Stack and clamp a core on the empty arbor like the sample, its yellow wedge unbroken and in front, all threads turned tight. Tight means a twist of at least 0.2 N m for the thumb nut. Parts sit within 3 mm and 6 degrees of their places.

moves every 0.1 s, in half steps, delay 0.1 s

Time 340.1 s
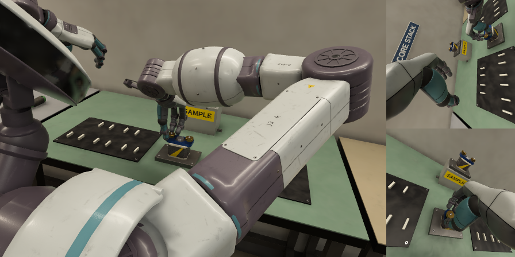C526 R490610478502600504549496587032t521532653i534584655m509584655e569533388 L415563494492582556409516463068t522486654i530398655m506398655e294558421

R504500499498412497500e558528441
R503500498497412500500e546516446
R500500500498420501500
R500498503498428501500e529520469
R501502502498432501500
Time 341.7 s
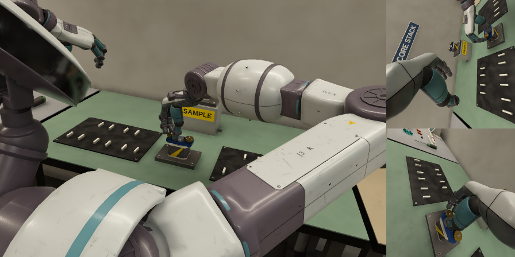C526 R491610477498600503447496585026t522534654i534580655m509580655e586545372 L415562494492582556409516463068t522486654i530398655m506398655e294558421

Rt499506499i499500499m500499499
Rt500507498i499496499m500497499
Rt500516495i498491498m499493497
R501504502500502500500t501524492i498487496m499489495
R501504502500514500500t501524492i498487496m499489495
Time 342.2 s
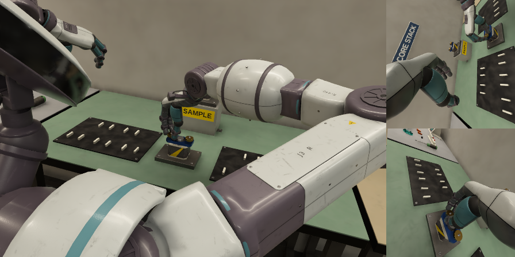C526 R491610477498600503447497585017t522539654i534576655m509576655e586545372 L415562494492582556409516463068t522486654i530398655m506398655e294558421

R501504502500528500500e493474498
R500502500502536499500m500490496
R498502501502538499500t503522493
R498502501500538500500t505521493
R501502502500538500500
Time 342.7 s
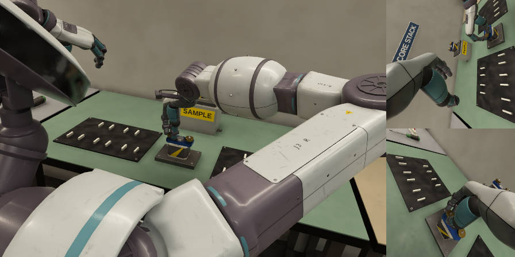C526 R491610477499600503471497596016t518540653i534574655m509576654e583540373 L415562494492582556409516463068t522486654i530398655m506398655e294558421

R501502502502538499500t508520494i498491497e483478514
R500502500502538499500t509520494m499490496
R500502500502540499500
R501502502502540499500t511519495i498493498
R501500502500538497500t512518495e471476525
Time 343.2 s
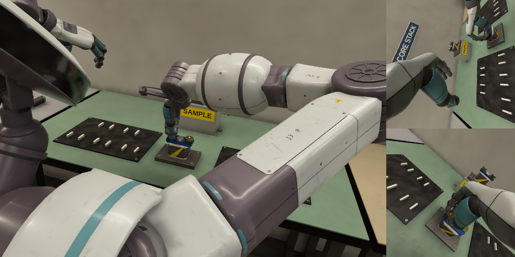C526 R491610477499600504505496600015t515540653i535573654m509577655e579535377 L415563494492582556409516463068t522486654i530398655m506398655e294558421

R501500502499538498500
R498500501499538498500
R496500501500538500500t514518495i497491496m499493497e475500533
R496500501502538499500t514517496i497491497e476514537
R497500500500536497500
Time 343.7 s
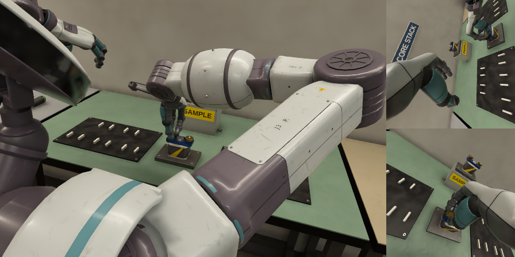C526 R491610477500600504538497593014t514540653i535574655m508575654e573532383 L415562494492582556409516463068t522486654i530398655m506398655e294558421

R496500501499524498500t516517495i497490497m500494498
hold
hold
hold
Rt512520494m500492497
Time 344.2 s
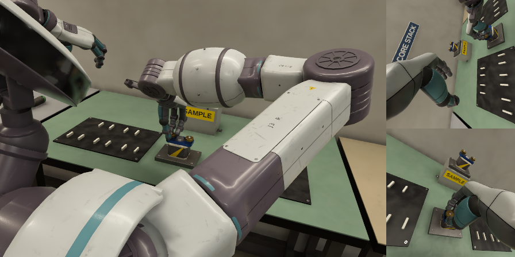C526 R491610477502600503550496587016t519539653i534575655m509576654e570533388 L415562494492582556409516463068t522486654i530398655m506398655e294558421

hold
Rt512521494i498489496m499491497
hold
Rt509516496i498492497m499493497
Rt498505499i499498500m501498499
Rt492499500i500501501m501500500
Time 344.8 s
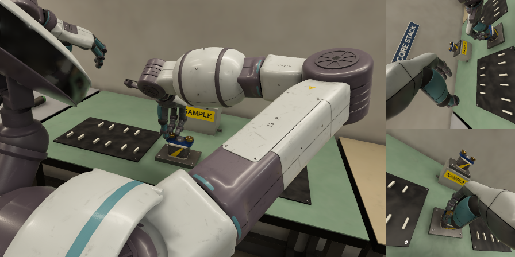C526 R491610477502600503550496587015t529540653i534574655m508576654e570533388 L415563494492582556409516463068t522486654i530398655m506398655e294558421

Rt492498500i500501500m501501500
Ri500501500
Rt497499499i500501499m500501499
Rt498497499i500503499m500503499
Rt499493499i500509499m500507500
